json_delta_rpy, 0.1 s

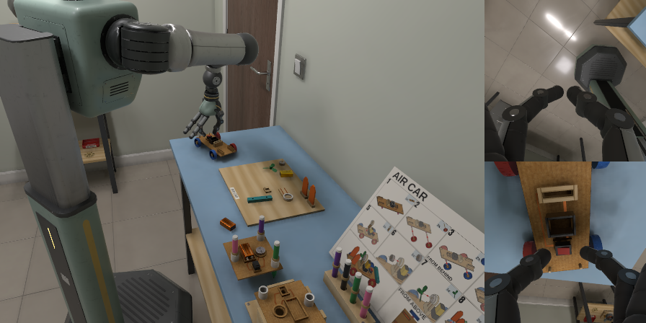R 528 -14 65, -6 5 -100, -96 29 7, 33, tips 0 -26 145, 23 101 131, 0 25 147, -23 103 129. L 376 414 397, 0 0 -100, 0 -100 0, 3, tips 0 11 145, 23 -101 131, 0 -9 146, -23 -101 131. Base. Camera -479 -930 743, 69 51 -52, 60 -80 2

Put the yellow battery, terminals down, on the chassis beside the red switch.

{"right": {"position": {"x": -0.2, "y": -11.3, "z": 4.5}, "rotation": {"roll": -0.9, "pitch": -0.6, "yaw": 2.0}, "grip": 0.29, "thumb": {"thumb_x": 0.0, "thumb_y": 1.1, "thumb_z": 0.1}}, "left": {"grip": 0.03}}
